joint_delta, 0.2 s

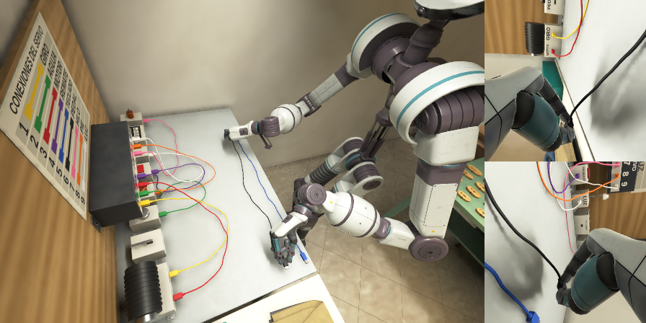R joints 20 25 -44 117 -31 -82 7, 580 -161 63, 33 -69 -64, 92 39 5, 3, tips 21 42 152, 24 75 154, 9 56 79. L joints -15 26 -4 131 -40 -84 14, 369 466 63, -14 77 -62, -97 -24 -7, 1, tips 21 -42 153, 24 -74 155, 9 -54 82. Torso joints 554. Base. Camera 647 699 869, -12 -64 -76, -99 2 14

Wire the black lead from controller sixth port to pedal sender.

R522515494542550506448497t501503499i500497500m500499502 L494528472530457519482499t501492498i501506498m500499500 B500500500
